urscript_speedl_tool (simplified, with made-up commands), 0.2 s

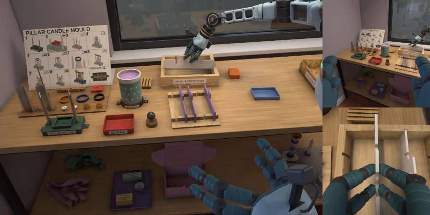R 107 560 1230, -54 84 4, 3 -3 100, 0, tips 19 -6 130, 19 8 130, -19 8 130, -19 -6 130. L 97 329 301, -45 8 89, 89 3 45, 112, tips 19 66 131, 19 -66 131, -19 -66 131, -19 66 131. Base. Camera 677, -3 57 82, 100 5 0

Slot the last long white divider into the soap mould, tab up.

right: speedl(in_tool([-0.012, 0.001, 0.015, -0.02, -0.04, -0.01]), a=5)
right: rq_move(255)
right: set_thumb([0.000, 0.000, 0.000])
right: set_index([0.000, 0.000, 0.000])
right: set_middle([0.000, 0.000, 0.000])
right: set_ring([0.000, 0.000, 0.000])
left: speedl(in_tool([0.000, 0.000, 0.000, 0.00, 0.00, 0.00]), a=5)
left: rq_move(0)
left: set_thumb([0.000, 0.000, 0.000])
left: set_index([0.000, 0.000, 0.000])
left: set_middle([0.000, 0.000, 0.000])
left: set_ring([0.000, 0.000, 0.000])
set_base([0.000, 0.000, 0.00])
